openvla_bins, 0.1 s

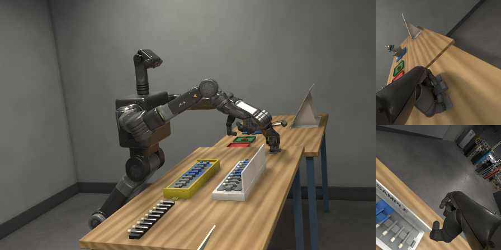R 203 44 1589, 11 98 18, 98 -7 -20, 21, tips 17 22 106, 17 73 107, 6 44 74, -10 40 66, -22 39 60. L 456 139 2213, 11 98 19, -50 21 -84, 12, tips 17 -27 106, 18 -64 107, 6 -43 74, -10 -40 66, -21 -39 59. Base. Camera 580, -11 -98 -18

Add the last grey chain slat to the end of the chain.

128 128 128 128 128 128 58 128 128 128 128 128 128 128 128 128 128 128 128 128 128 128 128 128 128 128 128 128 20 128 128 128 128 128 128 128 128 128 128 128 128 128 128 128 128 128 128
